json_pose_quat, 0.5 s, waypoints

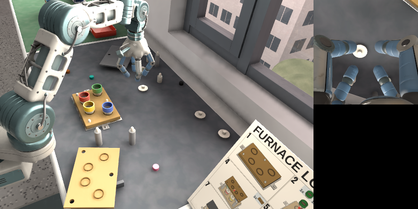R 617 114 97, 3 2 -100, 26 97 3, 50, tips 0 -34 157, 35 0 157, 0 34 157, -34 0 157. Base. Camera 245 -673 667, 40 65 -64, 88 -48 6
{"arm": {"position": [0.617, 0.114, 0.097], "rotation": [0.014, 0.131, 0.991, 0.012], "gripper": 0.050, "thumb": [0.000, -0.034, 0.157], "index": [0.035, 0.000, 0.157], "middle": [0.000, 0.034, 0.157], "ring": [-0.034, 0.000, 0.157]}, "base": [0.000, 0.000, 0.000]}

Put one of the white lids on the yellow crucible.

{"arm": {"position": [0.652, 0.117, 0.069], "rotation": [-0.001, 0.130, 0.992, -0.002], "index": [0.034, 0.000, 0.157]}}
